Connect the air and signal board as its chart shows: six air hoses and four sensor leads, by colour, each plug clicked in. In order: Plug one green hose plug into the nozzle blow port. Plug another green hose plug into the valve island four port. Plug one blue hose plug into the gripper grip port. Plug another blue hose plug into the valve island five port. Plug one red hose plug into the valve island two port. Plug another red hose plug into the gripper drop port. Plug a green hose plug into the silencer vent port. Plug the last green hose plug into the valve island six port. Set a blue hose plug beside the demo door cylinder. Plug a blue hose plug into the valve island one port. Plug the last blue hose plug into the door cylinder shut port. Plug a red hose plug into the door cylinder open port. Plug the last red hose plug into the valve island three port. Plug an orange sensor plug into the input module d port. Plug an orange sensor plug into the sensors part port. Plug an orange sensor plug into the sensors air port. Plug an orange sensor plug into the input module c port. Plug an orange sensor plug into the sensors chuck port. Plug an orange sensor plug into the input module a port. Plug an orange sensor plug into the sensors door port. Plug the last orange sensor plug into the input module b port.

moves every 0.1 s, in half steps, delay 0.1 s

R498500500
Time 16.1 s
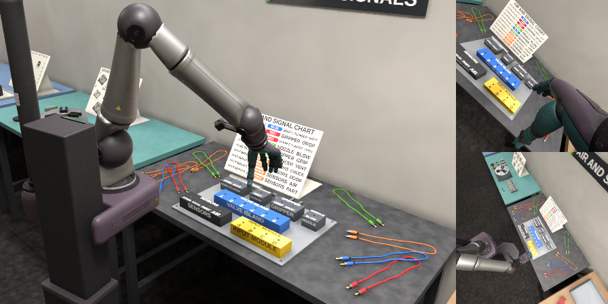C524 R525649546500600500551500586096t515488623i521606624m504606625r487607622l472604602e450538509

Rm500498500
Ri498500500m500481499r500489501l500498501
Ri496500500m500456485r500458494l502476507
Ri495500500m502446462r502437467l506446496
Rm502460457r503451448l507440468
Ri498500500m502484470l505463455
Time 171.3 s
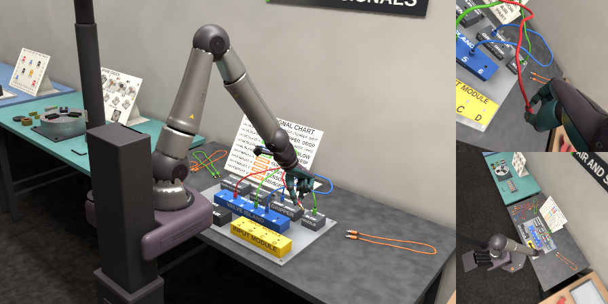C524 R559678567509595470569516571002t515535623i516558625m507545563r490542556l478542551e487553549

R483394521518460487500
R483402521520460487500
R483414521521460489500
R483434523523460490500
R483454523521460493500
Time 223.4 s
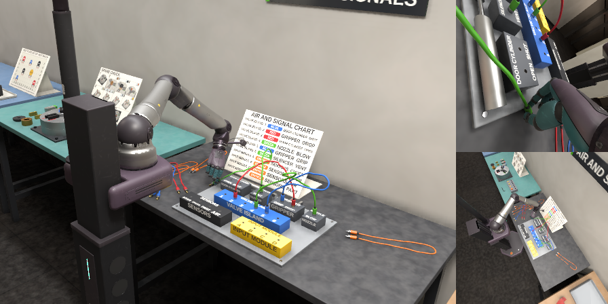C524 R491726685478598499502500400004t515533625i516560626m507544574r490540566l478539560e442619674

Rt502516495i503484494m500500497r500500497
Rm500500497r500500497l501500497
Rt502516495m500500497r500500497
Rm500500497r500500497l500500498
Ri501485494m500500497r500500497l500500498
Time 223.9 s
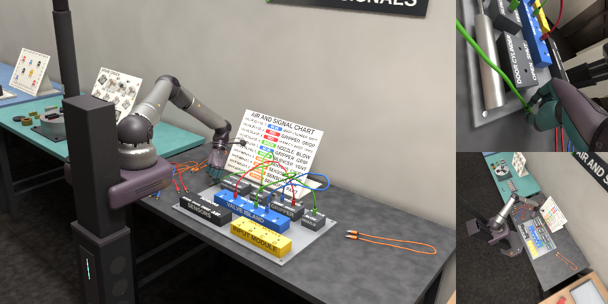C524 R490726685478598500502500400002t515534624i517558625m507544570r490540562l479539556e442619674

hold
Rm500500497r500501497l500501498
hold
Rm500500497l500501498
Rm500500497r499501499
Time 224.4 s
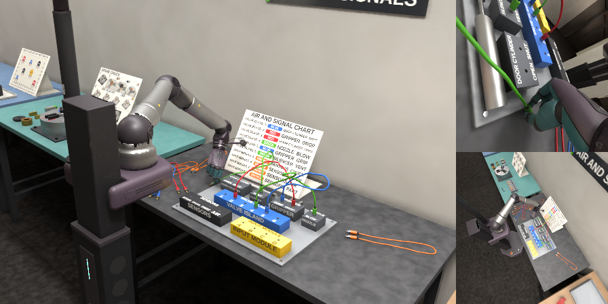C524 R491726685478598500502500400002t515534624i516558625m507544566r490541558l479540553e442619674

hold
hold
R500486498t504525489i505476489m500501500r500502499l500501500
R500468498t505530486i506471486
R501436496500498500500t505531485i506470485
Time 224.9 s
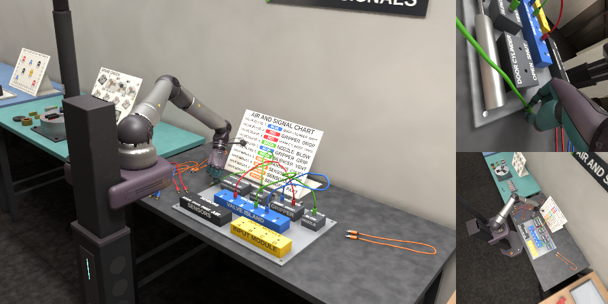C524 R490726685478598500502500400002t515535624i516558625m507544563r490542557l478541552e442619674

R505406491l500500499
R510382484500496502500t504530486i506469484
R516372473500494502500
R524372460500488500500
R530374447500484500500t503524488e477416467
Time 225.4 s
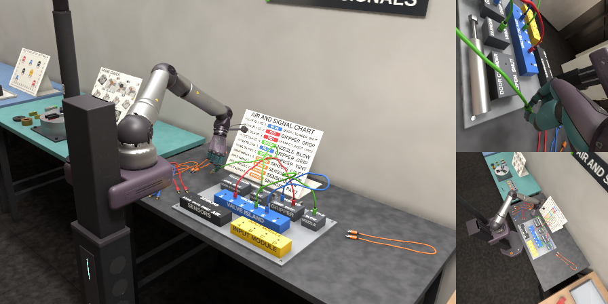C524 R492707684478597500504500400000t516542622i517551623m507545563r490543556l478541551e439605671

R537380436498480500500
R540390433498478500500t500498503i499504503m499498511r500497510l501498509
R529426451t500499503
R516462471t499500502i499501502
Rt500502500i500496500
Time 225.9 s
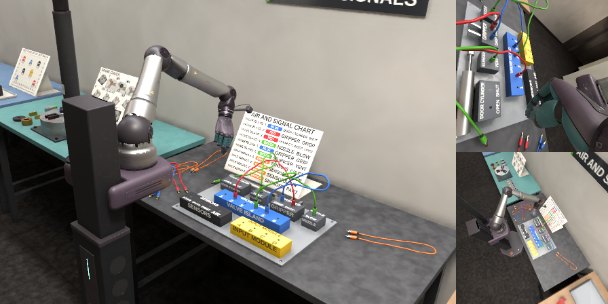C524 R499683672478597497517500401000t515541624i517554625m506543572r490540564l479539558e435588663

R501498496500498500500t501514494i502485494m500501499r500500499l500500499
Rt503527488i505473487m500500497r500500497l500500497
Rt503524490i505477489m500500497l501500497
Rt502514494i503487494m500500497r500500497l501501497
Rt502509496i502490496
